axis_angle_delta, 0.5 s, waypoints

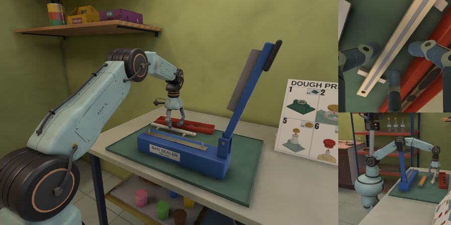R 612 -176 52, 0 0 -100, 94 -33 0, 42, tips 0 -29 147, 25 14 146, -25 14 146. Base. Camera -266 -315 423, 93 17 -33, 18 -98 1

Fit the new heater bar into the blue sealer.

position: 0.2 0.1 -2.0; gripper: 4.2; thumb: 0.0 0.0 0.0; index: 0.0 0.0 0.0; middle: 0.0 0.0 0.0
base: 0.0 0.0 0.0
